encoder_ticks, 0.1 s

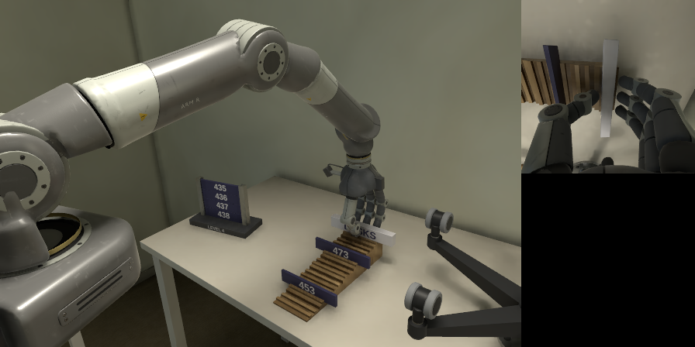R joints 25 73 10 55 -27 56 -13, 756 -249 90, 8 -2 -100, 96 -28 8, 30, tips 0 -28 176, 30 26 178, 0 26 178, -30 25 178. Torso joints 907. Base. Camera -210 -495 652, 81 45 -38, 45 -89 -8
2329,2873,2165,2679,1738,2688,1904,30,0,-28,176,30,26,178,0,26,178,-30,25,178,907,0,0,2048

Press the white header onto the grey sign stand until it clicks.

2330,2872,2165,2682,1738,2685,1905,30,0,-27,176,30,25,178,0,26,178,-30,25,178,907,0,0,2048
